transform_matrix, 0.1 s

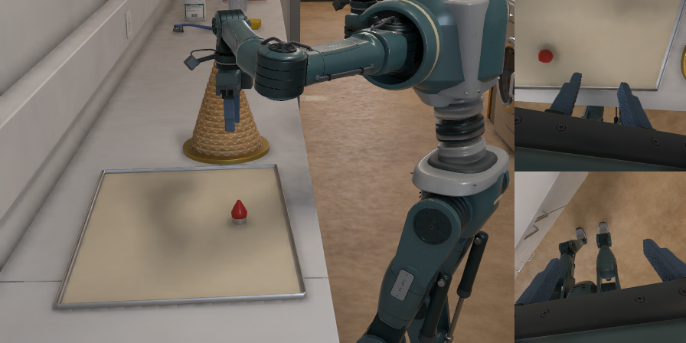R 314 -161 222, 0 0 -100, 0 -100 0, 110. L 358 352 182, 0 0 -100, 44 -90 0, 50. Base. Camera -583 1612 689, 53 -76 -37, -82 -57 -1
right matrix: 1.000 0.000 -0.001 0.314 0.000 -1.000 0.001 -0.161 -0.001 -0.001 -1.000 0.222; gripper: 0.110
left matrix: 0.899 0.438 0.005 0.358 0.438 -0.899 0.000 0.352 0.004 0.002 -1.000 0.182; gripper: 0.050
base: 0.000 0.000 0.000

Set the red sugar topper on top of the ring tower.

right matrix: 1.000 0.000 0.000 0.314 0.000 -1.000 0.000 -0.161 0.000 0.000 -1.000 0.222
left matrix: 0.903 0.430 -0.001 0.327 0.430 -0.903 0.007 0.389 0.002 -0.006 -1.000 0.155
